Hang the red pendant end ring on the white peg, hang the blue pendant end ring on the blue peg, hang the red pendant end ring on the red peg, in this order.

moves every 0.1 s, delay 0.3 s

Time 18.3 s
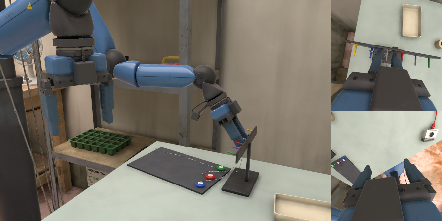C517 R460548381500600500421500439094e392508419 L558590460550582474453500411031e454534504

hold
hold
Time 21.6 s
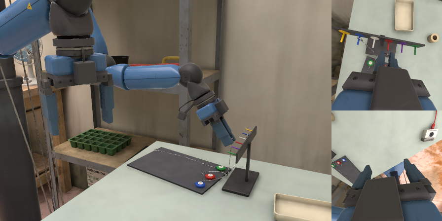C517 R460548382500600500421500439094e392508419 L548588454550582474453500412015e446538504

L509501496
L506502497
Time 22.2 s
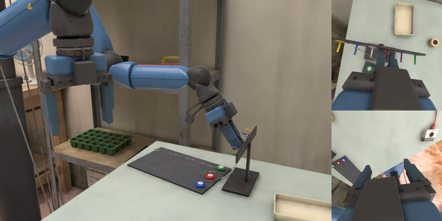C517 R460548381500600500421500439094e392508419 L553589451550582474453500412015e452535501

hold
hold
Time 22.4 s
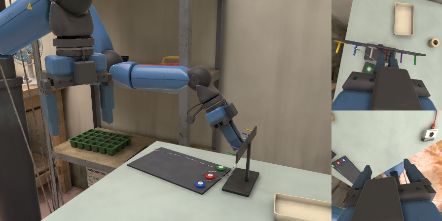C517 R460548381500600500421500439094e392508419 L554589451550582474453500412015e452535501

hold
hold
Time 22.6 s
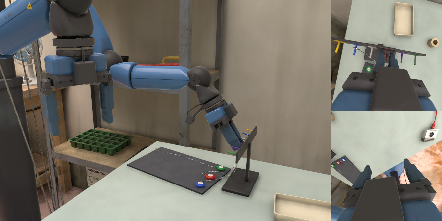C517 R460548381500600500421500439094e392508419 L553590451550582473453499411023e452535501

hold
hold
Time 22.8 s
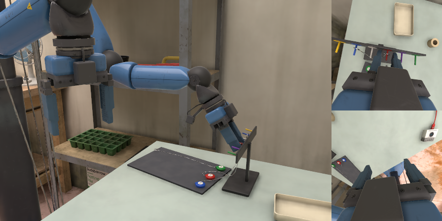C517 R460548381500600500421500439094e392508419 L553590451550582473453499411031e452535501

L498496502501500500500
L494491504
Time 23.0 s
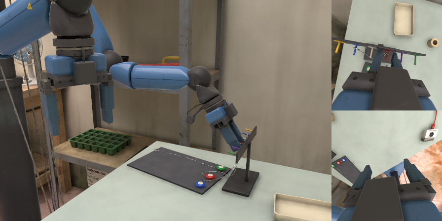C517 R460548381500600500421500439094e392508419 L553590451550582473453499411031e452535501

L490483506
L486478508500500500533
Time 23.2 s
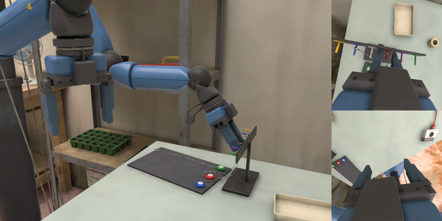C517 R460548381500600500421500439094e392508419 L553589451550582473453500411031e452535501

L480478510
L475481513500500500540
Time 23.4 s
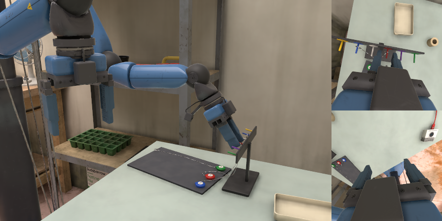C517 R460548381500600500421500439094e392508419 L552587452550582474453500412031e451535502

L473485514500500500540
L475490513500500500540
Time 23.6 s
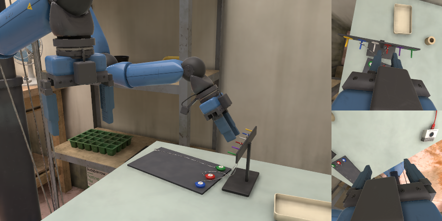C517 R460548381500600500421500439094e392508419 L548582454550582474453500412031e447537503

L481494510500500500540
L488496507500500500531
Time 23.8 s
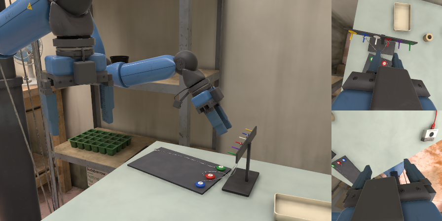C517 R460548381500600500421500439094e392508419 L542578457550582474453500411042e442539506

L494498503
L498500501
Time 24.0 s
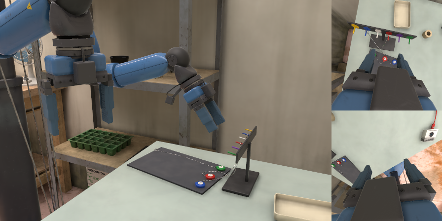C517 R460548382500600500421500439094e392508419 L537576460550582474453500411070e437541508

hold
hold
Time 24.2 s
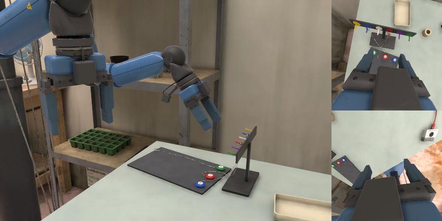C517 R460548382500600500421500439094e392508419 L535575461551582474453500411080e434542510

hold
hold
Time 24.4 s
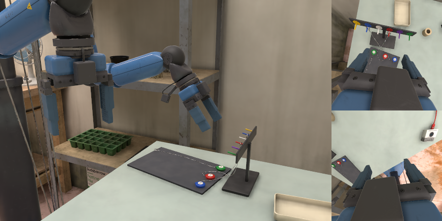C517 R460548381500600500421500439094e392508419 L535575461550582474453500412094e434542510

hold
hold
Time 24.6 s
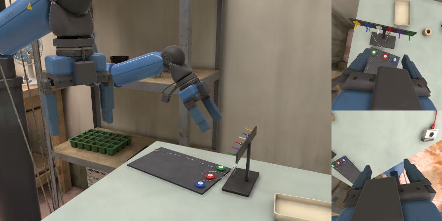C517 R460548381500600500421500439094e392508419 L535575461550582474453500411094e434542510

hold
hold
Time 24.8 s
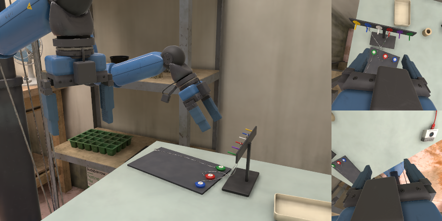C517 R460548381500600500421500439094e392508419 L535575461550582474453500411094e434542510

hold
hold
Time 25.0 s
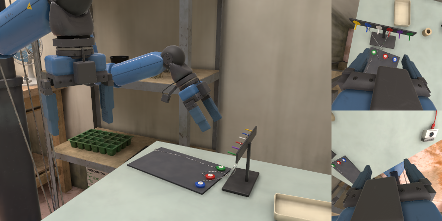C517 R460548381500600500421500439094e392508419 L535575461550582474453500411094e434542510

done
